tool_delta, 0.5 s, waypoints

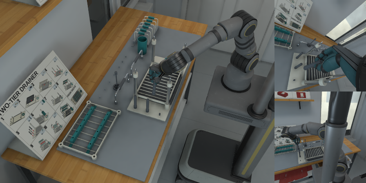R 77 896 877, -1 100 0, -52 0 86, 6, tips 13 29 104, 21 46 105, 6 48 105. Base. Camera 1141, 0 74 67, 100 0 0

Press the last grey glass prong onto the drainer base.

R473470543500499514494t502514495i498493497m499493497 B500500500
